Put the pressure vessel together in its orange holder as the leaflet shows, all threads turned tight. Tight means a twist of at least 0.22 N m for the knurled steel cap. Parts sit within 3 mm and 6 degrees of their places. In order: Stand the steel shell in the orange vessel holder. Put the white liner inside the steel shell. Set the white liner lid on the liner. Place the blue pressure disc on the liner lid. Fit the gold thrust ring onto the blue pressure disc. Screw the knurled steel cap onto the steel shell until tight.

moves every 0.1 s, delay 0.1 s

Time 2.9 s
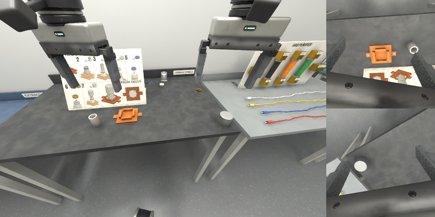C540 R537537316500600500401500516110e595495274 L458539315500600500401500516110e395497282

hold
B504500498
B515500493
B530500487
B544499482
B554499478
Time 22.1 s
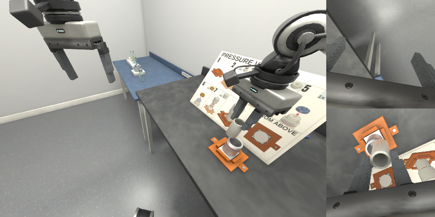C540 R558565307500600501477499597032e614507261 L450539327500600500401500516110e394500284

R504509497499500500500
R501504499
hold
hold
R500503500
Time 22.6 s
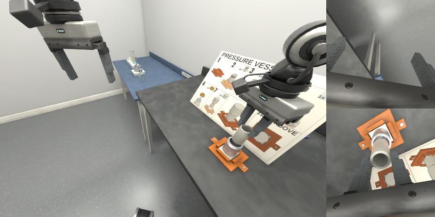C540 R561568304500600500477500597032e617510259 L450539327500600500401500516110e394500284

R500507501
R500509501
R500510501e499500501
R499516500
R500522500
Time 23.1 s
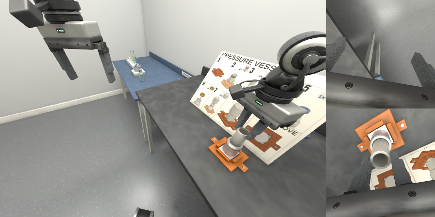C540 R561572304500600500477500597032e617510259 L450539327500600500401500516110e394500284

R500525500
R500524500
R500517500
R500510500
R500504500
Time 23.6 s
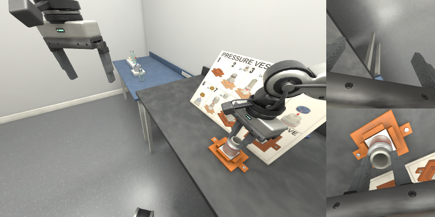C540 R561583304500600500477500597032e617515262 L450539327500600500401500516110e394500284

R500501499
hold
R500501500
R500501500500500500521
hold
hold
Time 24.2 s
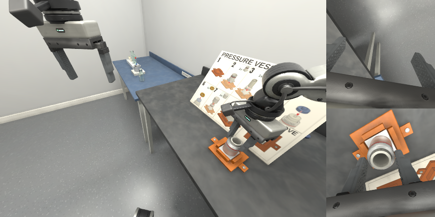C540 R561584304500600500477500597053e617515262 L450539327500600500401500516110e394500284

hold
R500498500
R502489498
R506480495
R516477485
R527479474500501500500e518502460
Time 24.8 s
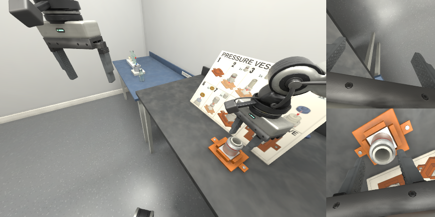C540 R562580303500600500477500597053e618514259 L450539327500600500401500516110e394500284

R535488467
R538498464
R539506463
R540509465
R543510470
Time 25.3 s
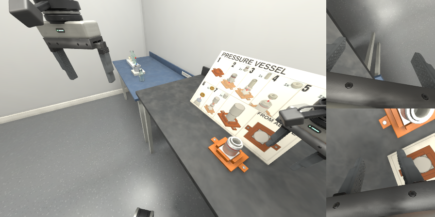C540 R580575286500600501478499598053e629524232 L450539327500600500401500516110e394500284

R546510476499501499500
R549511483
R552511492
R553511501e495514485
R553511510500501499500e498506497
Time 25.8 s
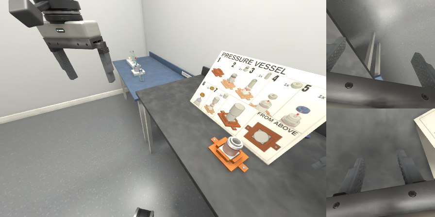C540 R605580275500600500479500598053e628543209 L450539327500600500401500516110e394500284

R552510516
R550509520
R548509522
R547510522
R545512520500501499500
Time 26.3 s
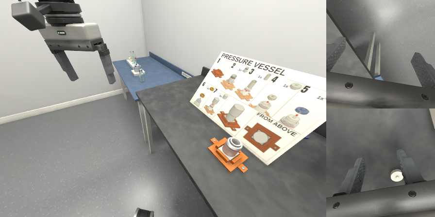C540 R632587283499600500480500598053e628541212 L450540327500600500401500516110e394500284

R541513518
R530515514
R519515510
R510510505
hold
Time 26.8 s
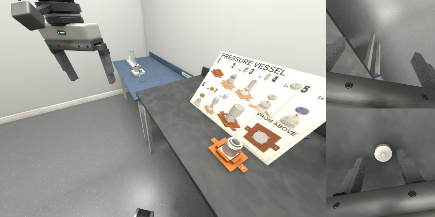C540 R650594291500600500481500598053e630534222 L450540327500600500401500516110e394500284

hold
hold
R500507501
R499514501
R499516500
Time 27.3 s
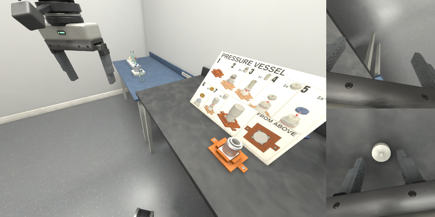C540 R651597292500600500481500598053e630534223 L450540327500600500401500516110e394500284

R500514500e501504501
R500508500e501504501
Re500502500
hold
R500500499500500500460
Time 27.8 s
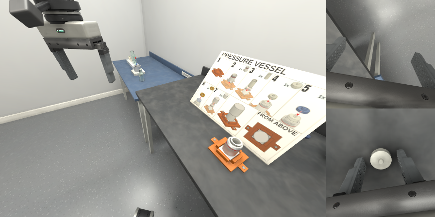C540 R650601292500600500481500598053e630535224 L450539327500600500401500516110e394500284

R500500500500500500460
R500500500500500500460
R500500500500500500490
R500500500500500500490
R500500500500500500490
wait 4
R499490499
R495478498
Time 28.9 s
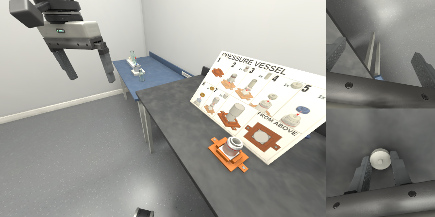C540 R650601292500600500481500598032e630535224 L450539327500600500401500516110e394500284

R484470493
R472467487
R462472483
R456481480499501501500
R453489478
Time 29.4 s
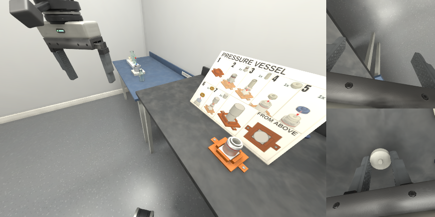C540 R639586287501600501481499598032e629538215 L450539327500600500401500516110e394500284

R451492478
R450494480
R449495483500501501500
R448495490
R447494498
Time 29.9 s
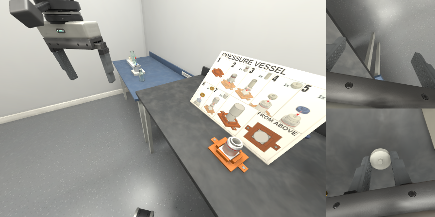C540 R613581276501600501482499598032e627542207 L450539327500600500401500516110e394500284

R447494508
R449494516499501501500
R453494525e503467552
R456494531
R459494534
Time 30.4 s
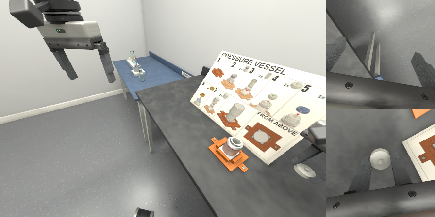C540 R586578282500600500483500599032e630531225 L450539327500600500401500516110e394500284

R460496535
R462498535
R466500533e478479546
R473504525501501501500
R482506517501501500500
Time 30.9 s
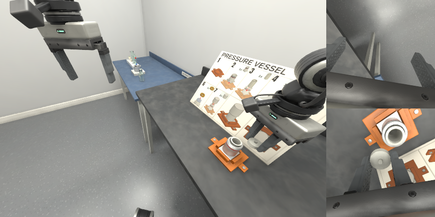C540 R566576299500600499483501599032e622516254 L450539327500600500401500516110e394500284

R491505509
hold
hold
hold
R499503501
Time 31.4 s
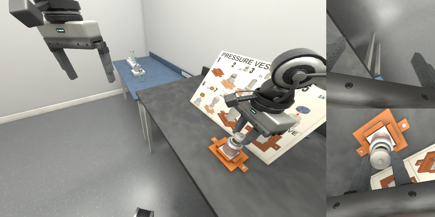C540 R561578304500600500484500599032e618515260 L450539327500600500401500516110e394500284

R499506502
R499508501
R500509500
R500508500
R500505500
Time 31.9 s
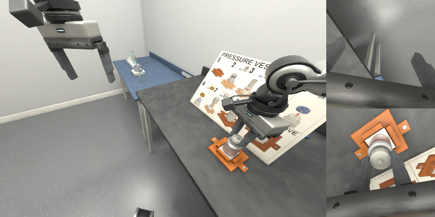C540 R561581305500600500484500599032e618516261 L450539327500600500401500516110e394500284

hold
R500501500
hold
hold
R500500500500500500522
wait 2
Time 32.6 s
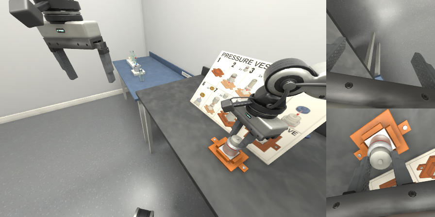C540 R561582305500600500484500599049e618516262 L450539327500600500401500516110e394500284

hold
R502494500
R505484501
R513472503500499500500
R525462506500498499500
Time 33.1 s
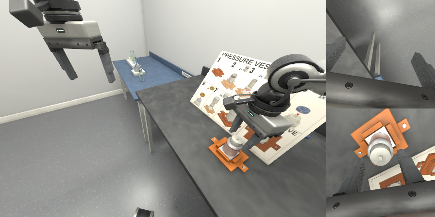C540 R562579305500600500484500599054e618516260 L450539327500600500401500516110e394500284

R534458507500497499500
R538459508500497499500e506493481
R540461509500497499500e504492484
R541463509500497499500
R542464509500497499500
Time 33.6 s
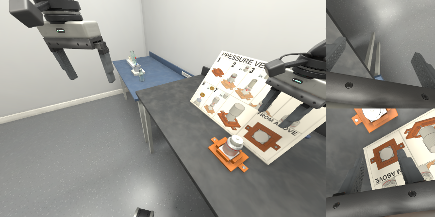C540 R580557309501600500479500598054e621512251 L450539327500600500401500516110e394500284

R542463509500497498500
R542463509500497498500
R542464509500497498500e494486501
R544468510500497498500e491480499
R548473511501497498500e490480501
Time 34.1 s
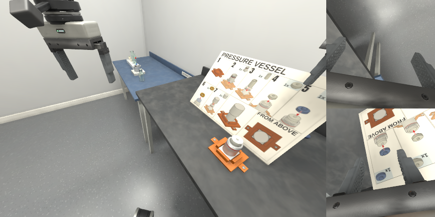C540 R603537313503600500474500596054e621508249 L450539327500600500401500516110e394500284

R552482512501496498500e492489506
R554494512501496498500e495498511
R553509512500496498500e496503513
R551521512500497498500
R546531511501497498500
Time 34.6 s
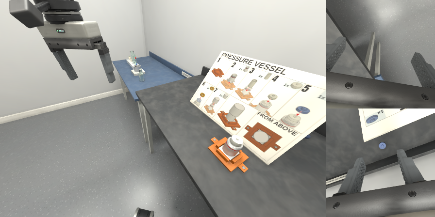C540 R630531319504600502467500594054e617504253 L450539327500600500401500516110e394500284

R540539510501497497500
R532545508501497497500
R524549506500497498500
R517551504500497499500
R510551503501497499500
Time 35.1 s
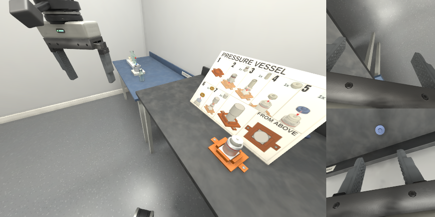C540 R650552324507600503462500592054e619513257 L450539327500600500401500516110e394500284

R505551501501497499500
R502551501501497499500
R501550501501498499500
R500550500500498499500
R500544500500498499500
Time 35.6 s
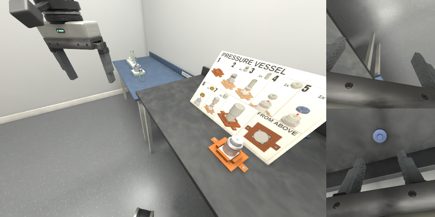C540 R653580325508600504457500590054e623524255 L450539327500600500401500516110e394500284

R500534500501498499500
R500521500
R500509500
hold
hold
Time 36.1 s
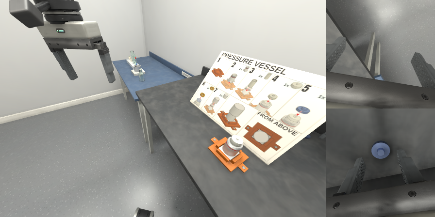C540 R653596324510599505454500589054e624530255 L450539327500600500401500516110e394500284

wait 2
R500506500
R501513500
R502516500
R501513501
R500507500
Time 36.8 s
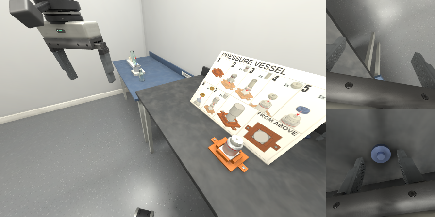C540 R654600325509599505454500589054e624531255 L450539327500600500401500516110e394500284

R500503500
hold
R500500500500500500460
R500499500500500500460
R501499500500500500460
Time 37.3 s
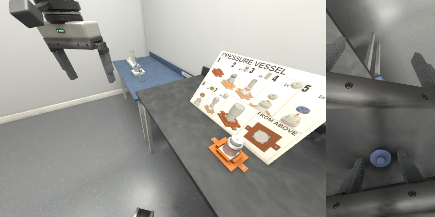C540 R653602325509599505454500589042e624532256 L450539327500600500401500516110e394500284

R501500500500500500490
R500500500500500500490
R500500500500500500490
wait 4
R501488501
R502475502
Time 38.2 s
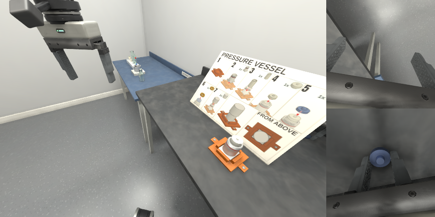C540 R654602325509599505454500589032e624532256 L450539327500600500401500516110e394500284

R504462502e498484501
R505452502
R505446503
R505446503
R504447503
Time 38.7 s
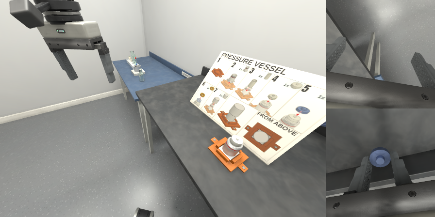C540 R656581326509599505454500589032e622525257 L450539327500600500401500516110e394500284

R502446503
R496447501500501500500
R489448498
R481451496
R474454494
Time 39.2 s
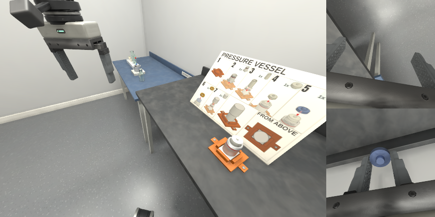C540 R655551327509599505455499589032e617514262 L450539327500600500401500516110e394500284

R466460491
R460466489e502484482
R455474488e503487482
R452481488499501501500e502490484
R450490488
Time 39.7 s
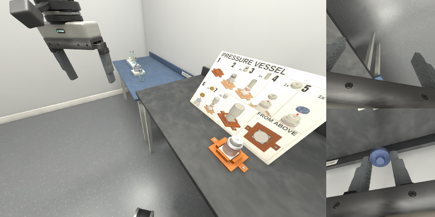C540 R636531322510599505455500589032e617505254 L450539327500600500401500516110e394500284

R448500487
R449512488
R451520489
R454528490500501501500
R456534491e504506496
